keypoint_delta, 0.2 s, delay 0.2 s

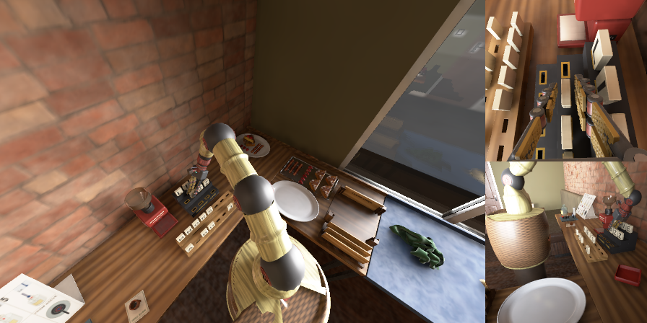R -317 912 523, -38 79 -48, -78 0 62, 29. Base. Camera 1043, 0 76 65, 100 0 0

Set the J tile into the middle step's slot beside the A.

R502475500 B500500500
